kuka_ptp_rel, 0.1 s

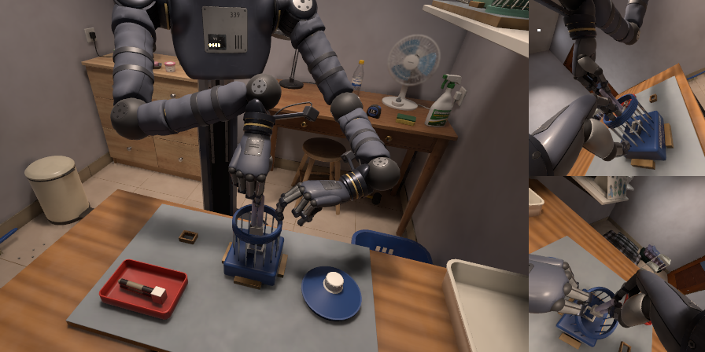R joints 50 8 -61 94 11 -108 83, 551 -15 221, 0 3 -100, 89 -46 -1, 0, tips 15 35 124, 16 54 125, 6 45 63, -10 43 57, -22 41 51. L joints 40 21 -35 60 104 -77 -88, 556 69 157, -3 -51 -86, 7 86 -51, 47, tips 15 -16 124, 24 -78 125, 6 -78 125, -10 -41 66, -21 -39 59. Torso joints 784. Base. Camera 1008 -162 614, -78 27 -57, 29 96 6

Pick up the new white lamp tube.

R: PTP_REL {A1 -0.66, A2 -0.28, A3 -0.18, A4 -1.04, A5 -0.68, A6 0.52, A7 0.99}
L: PTP_REL {A1 0.02, A2 -0.03, A3 -0.01, A4 -0.08, A5 -0.01, A6 0.00, A7 -0.03}
L: GRIP(32.5)
